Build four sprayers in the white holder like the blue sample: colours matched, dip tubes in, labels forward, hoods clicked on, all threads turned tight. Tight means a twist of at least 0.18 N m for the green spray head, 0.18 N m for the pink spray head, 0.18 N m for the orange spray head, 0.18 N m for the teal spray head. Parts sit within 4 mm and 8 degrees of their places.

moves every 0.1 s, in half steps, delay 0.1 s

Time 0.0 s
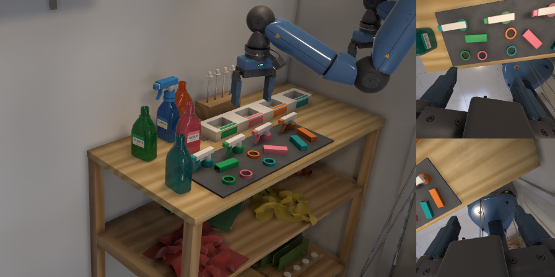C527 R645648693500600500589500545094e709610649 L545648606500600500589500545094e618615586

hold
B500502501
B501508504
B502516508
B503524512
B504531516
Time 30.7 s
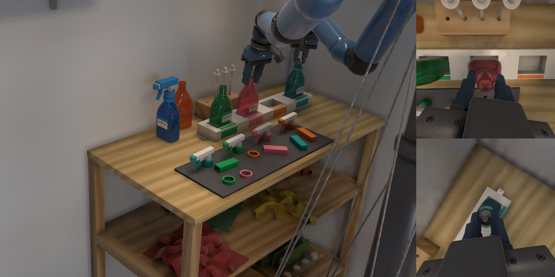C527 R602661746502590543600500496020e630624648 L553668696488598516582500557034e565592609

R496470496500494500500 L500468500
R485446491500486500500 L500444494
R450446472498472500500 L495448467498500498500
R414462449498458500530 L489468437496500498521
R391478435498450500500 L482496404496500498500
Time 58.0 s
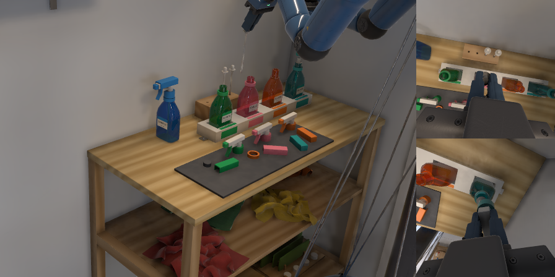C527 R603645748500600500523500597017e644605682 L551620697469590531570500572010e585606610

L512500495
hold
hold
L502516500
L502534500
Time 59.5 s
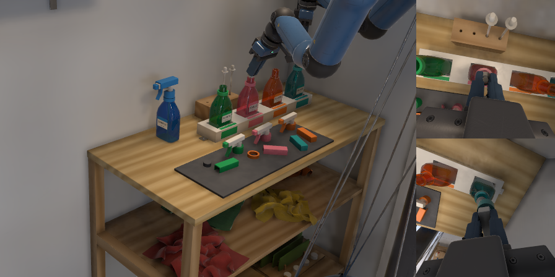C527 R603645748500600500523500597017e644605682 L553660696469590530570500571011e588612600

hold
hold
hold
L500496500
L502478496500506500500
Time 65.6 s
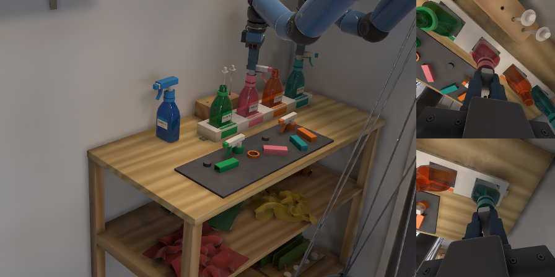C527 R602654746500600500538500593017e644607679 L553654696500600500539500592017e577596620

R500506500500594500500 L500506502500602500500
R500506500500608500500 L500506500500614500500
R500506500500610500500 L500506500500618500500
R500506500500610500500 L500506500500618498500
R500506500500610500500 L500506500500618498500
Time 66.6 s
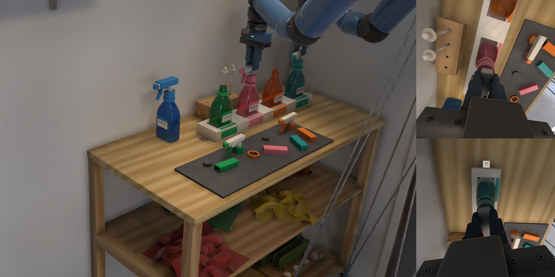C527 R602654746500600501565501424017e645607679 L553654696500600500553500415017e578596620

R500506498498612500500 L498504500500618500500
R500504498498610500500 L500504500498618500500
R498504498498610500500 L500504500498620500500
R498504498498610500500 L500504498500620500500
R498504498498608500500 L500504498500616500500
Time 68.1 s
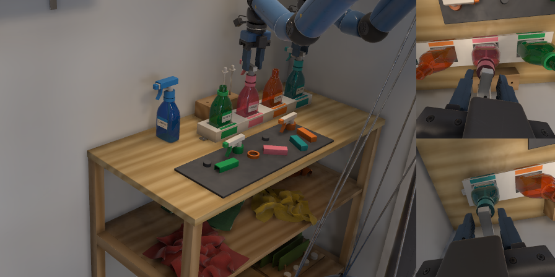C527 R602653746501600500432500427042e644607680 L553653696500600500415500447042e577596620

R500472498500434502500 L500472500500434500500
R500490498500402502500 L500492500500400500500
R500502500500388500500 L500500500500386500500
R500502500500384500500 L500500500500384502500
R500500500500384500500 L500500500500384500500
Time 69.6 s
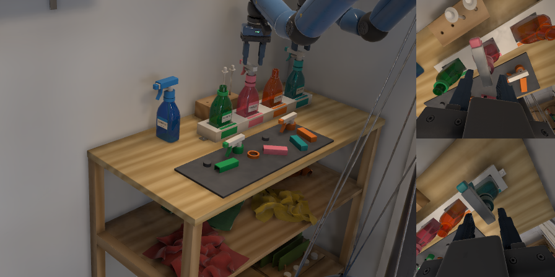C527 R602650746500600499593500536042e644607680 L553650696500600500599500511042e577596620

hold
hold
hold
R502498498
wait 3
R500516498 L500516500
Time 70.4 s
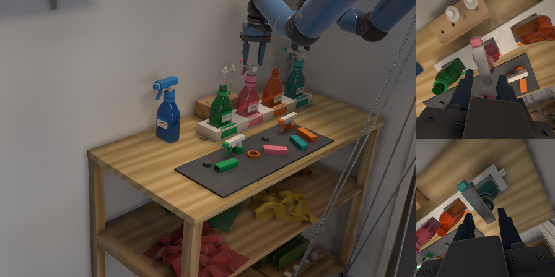C527 R602650746500600499593500536042e644607680 L553650696500600500599500510042e577596620

R500532498502500500469 L500530500500500500469
R500524498 L500524500
R500506500500500500500
hold
hold
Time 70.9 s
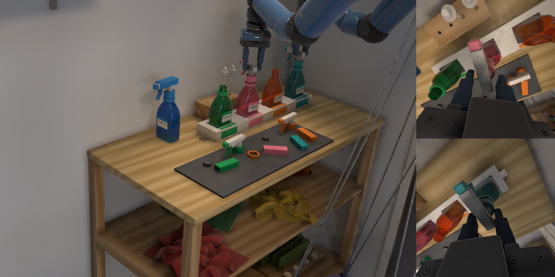C527 R602655745500600500593500536018e645607679 L553655696500600500599500510025e577596620

hold
R500498500500506500500 L502498500500506500500
R500498500500536500493 L502498500500536500493
R500500500500570500500 L500500500500570500500
R500500500500592500500 L500500498500592500500
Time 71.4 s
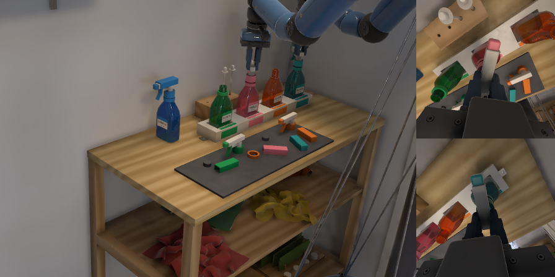C527 R602655745500600500599500517017e645607679 L553655696500600500600500491017e577596620

R500500500500604500500 L500500498500604500500
R500500500500608500500 L500500498500608500500
R500500500500608498500 L500500500500608500500
R502500498500610498500 L500500500500610500500
R502500498500610498500 L500500500500610500500
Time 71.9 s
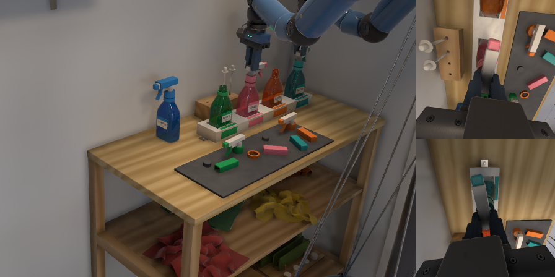C527 R602655746500600500561500420017e645607679 L553655696500600500538500407017e577596620

R502500498500610498500 L500500498500610500500
R502500498500610498500 L500500498500610500500
R502500498498610498500 L500500500500608502500
R502500498498608498500 L500500500500608502500
R502500498498598498500 L500500500500600500500
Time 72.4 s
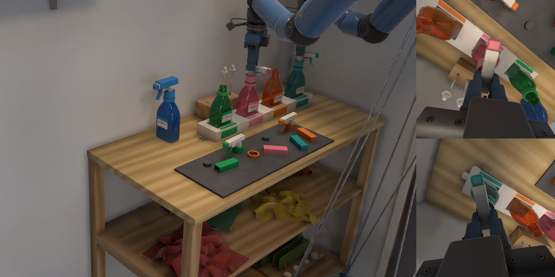C527 R602655746499600501472500404017e645608679 L553655696500600500448500414017e577596620

R502500498498584498512 L500500500500584500512
R502500498498550498500 L500500500500550500500
R502500496498518498500
hold
hold
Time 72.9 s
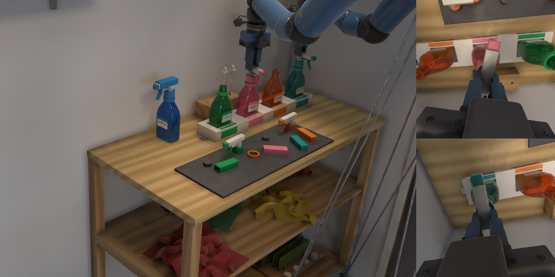C527 R602655745500600501429500430029e645608678 L553655696500600500413500450029e577596620

hold
R498496500498496500513 L500496498500498500513
R498480500500486500500 L500480498500488500500
R500466500500470500500 L500468500500470500500
R500474500500434500500 L500474500500434502500
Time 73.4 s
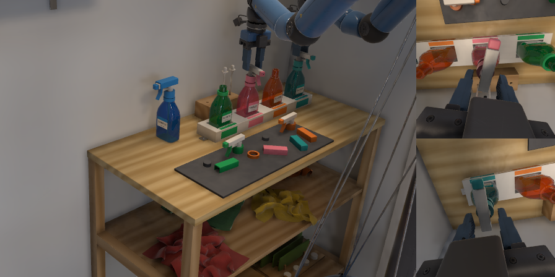C527 R602652745500600500434500424042e644607679 L553652696500600500417500444042e577596620

R502490500500400500500 L500490500500400502500
R502500500500386500500 L502500500500386500500
R500500500500384500500 L500500500500384500500
R500500500500382500500 L500500500500382500500
R500500500500382500500 L500500500500382500500
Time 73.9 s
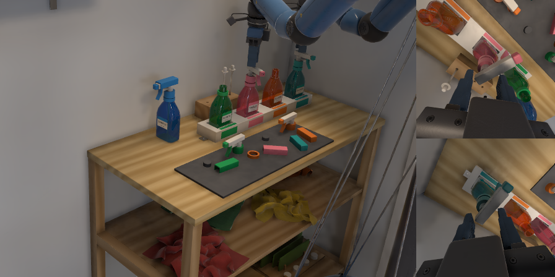C527 R602650745500600500525500403042e644607679 L553650696500600500499500400042e577596620

R500500500500384500500 L500500498500384500500
R500498498500382500500 L500500498500382500500
R500498498500382500500 L500500498500382500500
R500500500500384500500 L500500500500384500500
R500500500500382500500 L500500500500382500500
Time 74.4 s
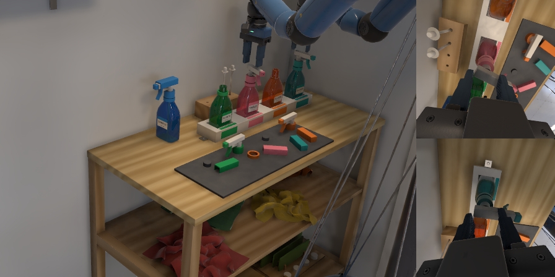C527 R602650745500600500598500480042e644607679 L553651696500600500589500455042e577596620

R500500500500382500500 L500498500500382500500
R500500500500382500500 L500498500500382500500
R500500500500384500500 L502500500500384500500
R500498500500384500500 L502500500500384500500
R500500498500382500500 L500500498500382500500
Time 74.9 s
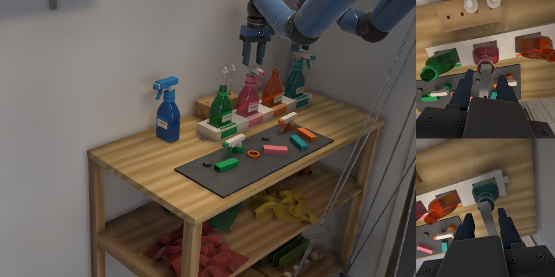C527 R602650746500600500562500579042e644607680 L553651696500600500580500560042e577596620

R500500498500382500500 L500500498500382500500
R500500500500382500500 L500500500500382500500
R500498500500382500500 L500498500500382500500
R502500500500382500500 L500498500500382502500
R502500500500384500500 L500500500500384502500
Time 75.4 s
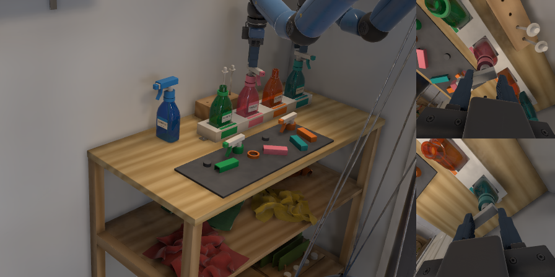C527 R602650746500600500446500584042e644607680 L553651696500600500470500595042e577596620

R500500500500384500500 L500500500500384500500
R500498498500382500500 L500500500500384500500
R500498498500384500500 L500500498500384500500
R500500500500388500500 L500498498502386500500
R500500500500400500500 L500498500502398500500
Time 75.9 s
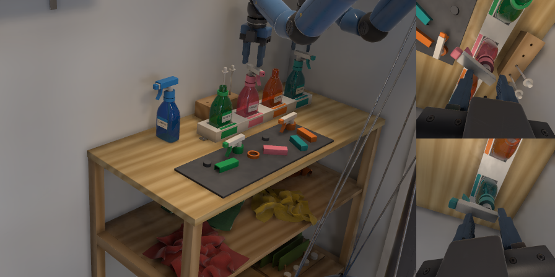C527 R602650746500600500400500491042e644607680 L553651696500600500401500517042e577596620

R500500500500440500500 L500500500500440500500
R500500498500478500500 L502500500500480500500
hold
hold
R500516500 L500516498
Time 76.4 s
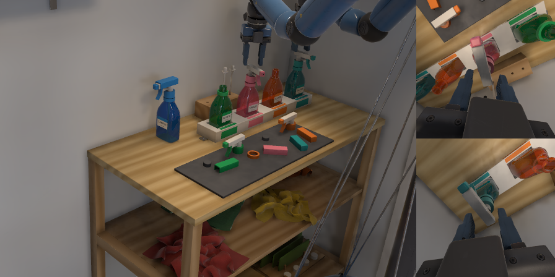C527 R602651745501600500407500464042e644607680 L553651696500600500401500490042e577596620

R500530500500500500472 L500532498500500500472
R500524500 L500524500
hold
hold
hold
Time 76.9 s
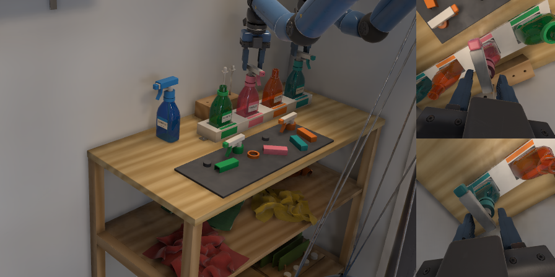C527 R602655746501600500407501464032e644607679 L553655696500600500401500490032e577596620

R502498498 L500500498
hold
hold
R500500500500508500496 L500500498500506500496
R500500500500540500500 L500500500498536500500
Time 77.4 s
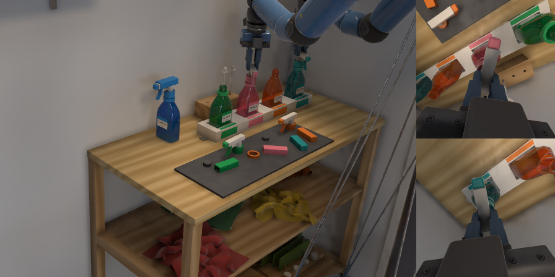C527 R602655746500600500406500466017e645607679 L553655696500600500400500492017e577596620

R500498500500574500500 L500500500498572500500
R500498500500598500500 L500500498500594500500
R500498500500612500500 L500500498500606500500
R500498498500616500500 L500500498500610500500
R500498498500616498500 L500500500500612500500
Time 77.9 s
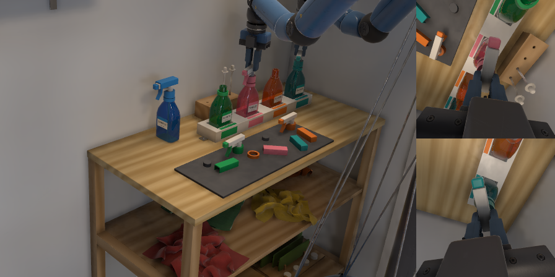C527 R602655746500600500416500554017e645607679 L553655696500600500429500571017e577596620

R500500498500616498500 L500500500500612500500
R500500500500618498500 L500500500500612500500
R502500500500618498500 L500500500500610500500
R502498498500616500500 L500500500500610500500
R502498498498618500500 L500500500500612500500
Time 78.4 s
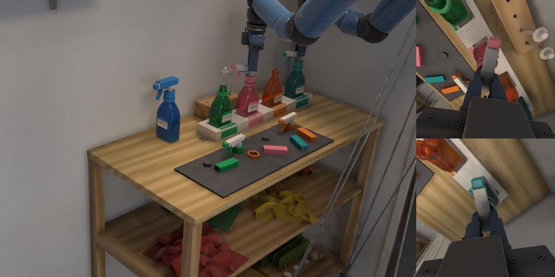C527 R602655746500600500500500600017e645608679 L553655696500600500516500599017e577596620

R502500498498618498500 L500498500500612500500
R502500498498616498500 L500498500500612500500
R502500498498616498500 L500500500502612500500
R500498498498618498500 L500500500502612500500
R500498498498618500500 L500498500502610500500
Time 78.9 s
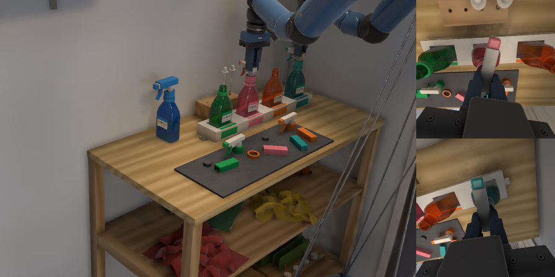C527 R602655746500600501594500534017e645608679 L553656696500600499597500523017e577596620

R502498498498616500500 L500498500500610500500
R502500498498616500500 L500500500500612500500
R500500498500618500500 L500500500500612500500
R500498498500618500500 L500498498502612500500
R500498498498616500500 L500498498502612500500
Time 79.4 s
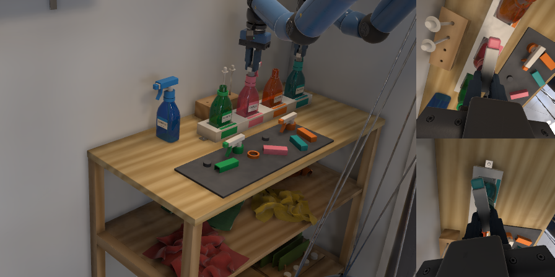C527 R602655746500600500573501431017e645608679 L553656696500600500568500427017e577596620

R500498500498618500500 L502498500500612500500
R500498498500618498500 L502498500500610500500
R502498498500612498500 L500498500500606500500
R502498498500590500500 L500500498500586500500
R502498498500564500500 L500498498500560500500
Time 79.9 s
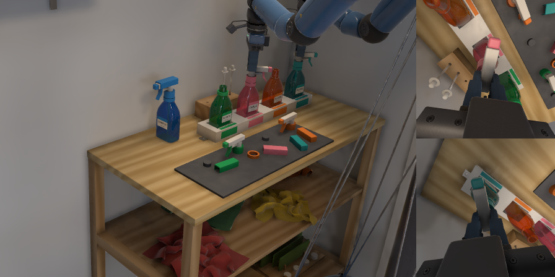C527 R602655746500600500479500402017e645608679 L553656696500600500479500402017e577596620

R502498498498538498500 L502498498500538500500
R500498500498520498500 L502498498500522500500
R500498500500512500500
hold
R502498498500504500500
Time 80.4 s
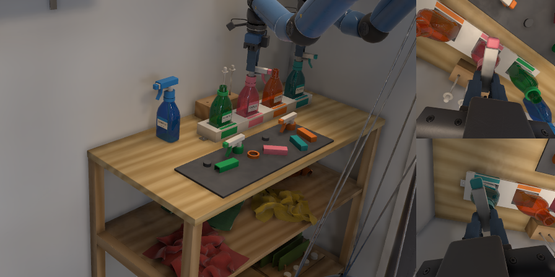C527 R602655746500600500462500407018e645607679 L553656696500600500462500407017e578596620

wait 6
R502498498500502500510 L502496498500502500510
hold
hold
hold
hold
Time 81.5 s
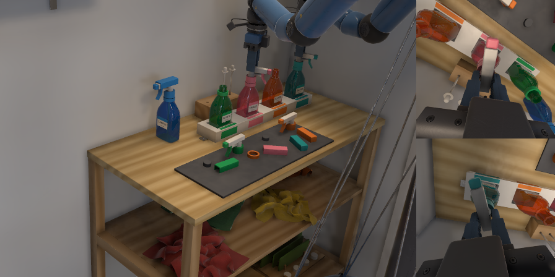C527 R602655745500600500462500408028e645608679 L553655696500600500462500408027e578596620

L500500500
R500484500 L498484500
R498456498500494500500 L498456498500496500500
R494450475500478500500 L490450477500484500500
R485470439500454500500 L477466440500466500500
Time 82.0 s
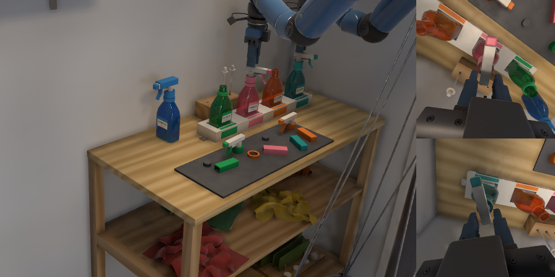C527 R601648744500600500468500405028e645608678 L552648694500600500466500406027e577598619

R478498404500432498528 L464492405500452500500
R473518383500418498500 L453514386500442500500
R470532375498412500500 L448528377500438500500
R470540377498410500500 L447534379498436500500
R469544381498410500500 L451538384498436500500
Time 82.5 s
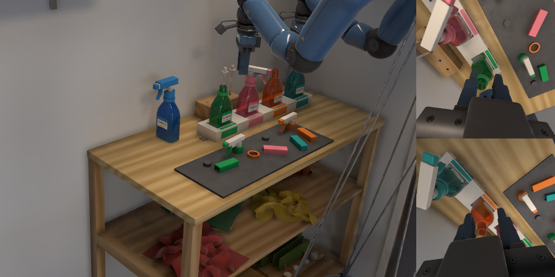C527 R594653713500600501542500409055e649617659 L540651665500600500519500402027e577612597

R469546383498410500500 L451540384498438500500
R465546383498410502500 L451540384500438500500
R459546382498410502500 L451540384500438500500
R455546384500410500500 L451540382498438500500
R451546388500410500500 L451538382498438500500
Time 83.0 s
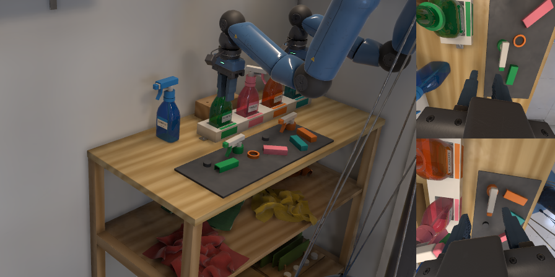C527 R582667678501600501598500482056e654620646 L525663630500600500575500434027e580619576

R445548391498410500500 L449540384500438502500
R442548393498412500500 L451540386500438502500
R440548393498412502500 L451540386498438500500
R438548393498410502500 L451540384498438500500
R438548395498410502500 L454536394498444502500
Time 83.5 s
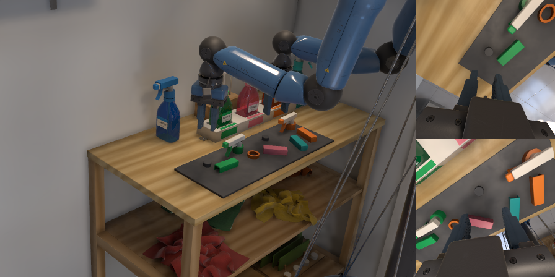C527 R567681648501600500578499563056e647619640 L512674598500600500599500488027e584621566

R438552397498410500500 L463530413498454502500
R443550407498420500500 L474518444500470500500
R454542428498434502500 L488508477500486500500
R472530454498456502500
R487512481
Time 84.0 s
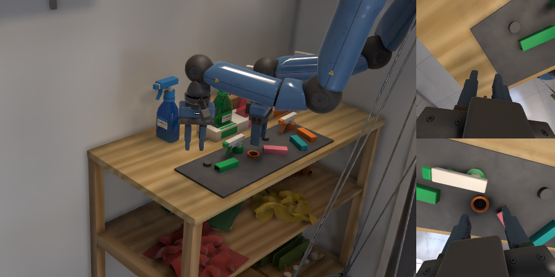C527 R555692629501600500530500595056e633614634 L507678588500600500600500507027e583621563

R496500498500498502500
R500498502
hold
hold
hold
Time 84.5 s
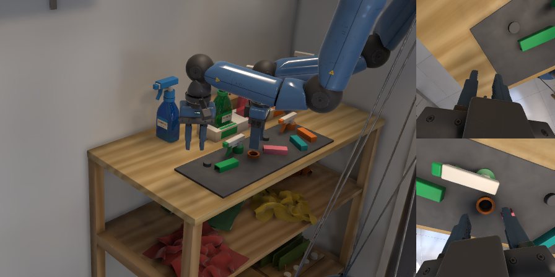C527 R555692629500600500529500596056e632613634 L507678588500600500600500507027e583621564

R498502502 L498500500
R498502502 L498500502
R498500502
hold
hold
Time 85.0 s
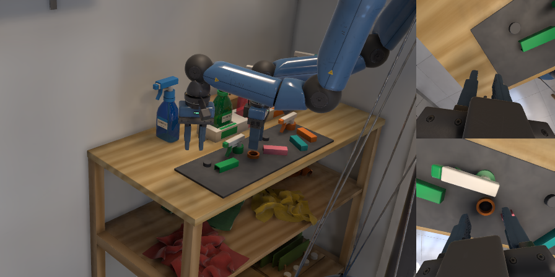C527 R555693629500600500529500596056e632613634 L507678588500600500600500507027e583621564

R498522500
R496542502
R498546502
R500538500500500500477
R500522500
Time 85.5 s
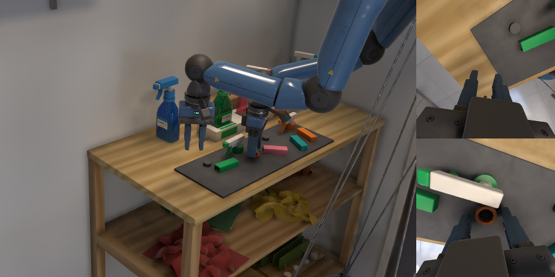C527 R554702629500600500529500596056e627611634 L507678588500600500600500507027e583621564

hold
hold
hold
hold
R500496500 L504500502500504500519
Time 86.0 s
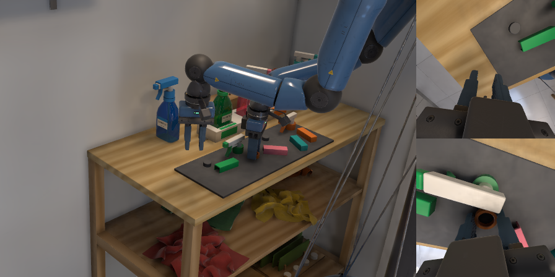C527 R554702629500600500529500596037e626610634 L507678588500600500600500506027e583621564

R502470506500500500495 L527504518500518500500
R507440519 L553508536500536500500
R522426546 L578510554500554502500
R534422575 L595512568500564500500
R541430594 L603514572500568500500
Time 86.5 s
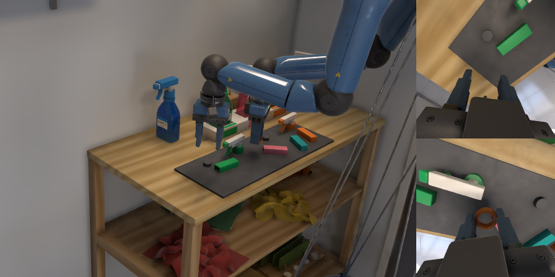C527 R559685641500600500529500596037e637616637 L525681601500600499593500463046e593622561

R542440602500502500500 L600514574500570500500
R544446606 L600516574500570500500
R544450606 L601518572502570498500
R544452606 L601518572502570498500
R543452608 L601518572500570498500
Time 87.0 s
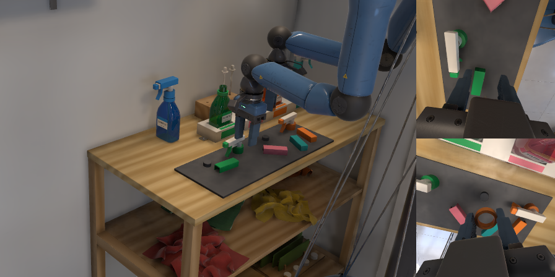C527 R570671670499600499530501595037e646619644 L553685621499600499550500413046e599622556

R541454612502502498500 L601520572500572498500
R537456613 L597524572502568498500
R531458615 L581524561502556498500
R521462618 L561522545502544500500
R508468619500502498500 L532514525500524500500
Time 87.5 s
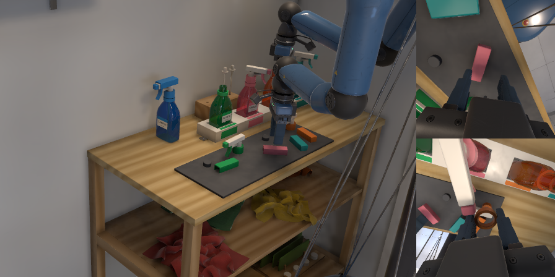C527 R578661698500600500531500595037e644616655 L574691636499600500501500400046e597623560

R497474616
R490486600
R490500575 L498498500502500498500
R495504540
R499500512
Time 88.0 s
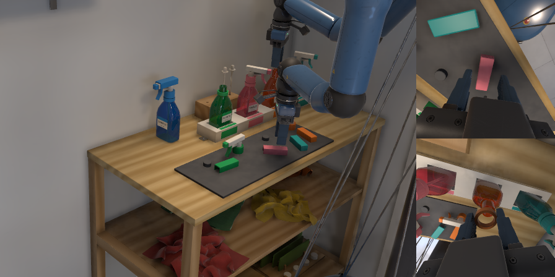C527 R577658721501600500532500595037e636609668 L575692637500600500498500400046e597623560

hold
R500498498
hold
hold
R500512500
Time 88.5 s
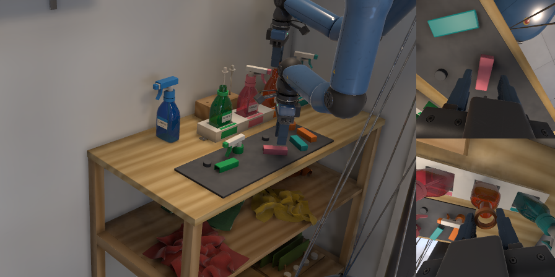C527 R577658721500600500532500595037e636609668 L575692637500600500498500400046e597623560

R500524498 L500504500
R500534498 L500522500
R500538498500500502500 L500542502
R500536498 L500546502500498500500
R502528500500500500510 L500538502500498500471
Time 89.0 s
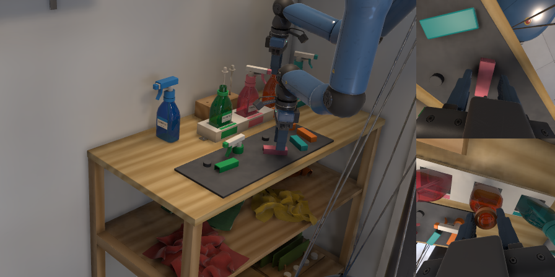C527 R577665721500600500532500595037e637609668 L575699637500600500499500400046e596622562

R502524498498500500509 L500522500
R500522498498500500500 L500508502
hold
R500510502
hold
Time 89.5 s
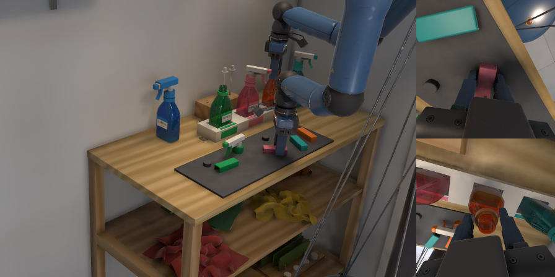C527 R577669721500600500532500595046e637610668 L575702637500600500499500400025e596623563

hold
hold
R500494498 L498496498500496500500
R500472500500498500500 L490474499500476500490
R500450496500492500500 L480450500500450500500
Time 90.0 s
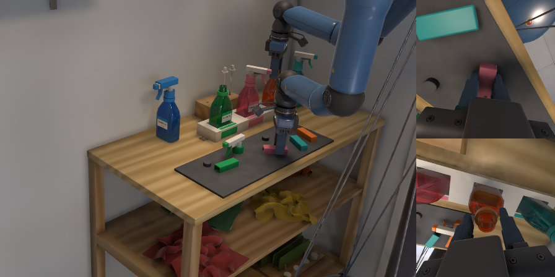C527 R577664721500600500530500595046e637610668 L574698637500600500512500401025e596623562

R506450472500472500500 L458442501500422500500
R515468443500446500500 L436446499498402500500
R521494413500424500500 L422450498498392500500
R527520394500412500500 L420456498500392500500
R527540388500408500500 L418460497500392502500
